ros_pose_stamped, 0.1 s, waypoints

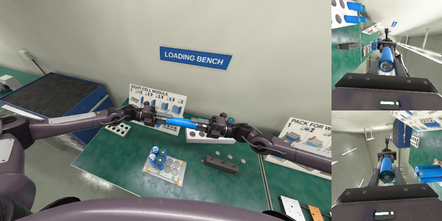R 427 -104 321, 17 99 -1, 0 -1 -100, 40. L 446 1 319, -16 -99 1, 0 1 100, 39. Base. Camera 135 3 739, 66 4 -75, 5 -100 0
right_pose: {position: {x: 0.4274, y: -0.1035, z: 0.3206}, orientation: {x: -0.707, y: 0.059, z: -0.061, w: 0.702}}
right_gripper: {position: 0.0395}
left_pose: {position: {x: 0.4459, y: 0.0013, z: 0.3193}, orientation: {x: 0.701, y: -0.057, z: -0.058, w: 0.709}}
left_gripper: {position: 0.0395}
base: {forward: 0.0000, left: 0.0000, turn_left: 0.000}

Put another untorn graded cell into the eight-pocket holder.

right_pose: {position: {x: 0.4268, y: -0.1043, z: 0.3215}, orientation: {x: -0.703, y: 0.061, z: -0.061, w: 0.706}}
right_gripper: {position: 0.0525}
left_pose: {position: {x: 0.4460, y: 0.0011, z: 0.3187}, orientation: {x: 0.701, y: -0.057, z: -0.059, w: 0.709}}
left_gripper: {position: 0.0000}
base: {forward: -0.0003, left: -0.0002, turn_left: 0.000}
